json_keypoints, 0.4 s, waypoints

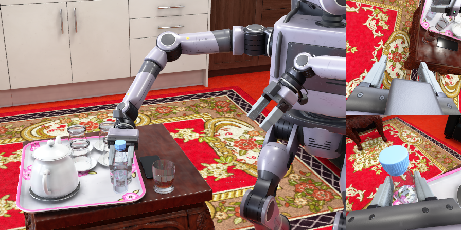R 576 -484 126, 82 36 -45, 42 -91 3, 45. L 405 -112 283, 47 -47 -75, -71 -70 0, 70. Camera 1750 272 908, -82 -40 -41, -44 90 1
{"right": {"points": [477.7, -527.7, 180.0, 561.9, -454.4, 125.1, 589.2, -513.4, 126.9]}, "left": {"points": [349.4, -55.8, 373.2, 373.6, -143.8, 283.2, 437.3, -80.6, 283.3]}}

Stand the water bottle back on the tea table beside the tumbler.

{"right": {"points": [480.7, -541.2, 155.9, 566.8, -471.5, 101.1, 591.2, -525.8, 102.6]}, "left": {"points": [349.5, -55.9, 373.0, 373.6, -143.9, 283.0, 437.4, -80.7, 283.1]}}
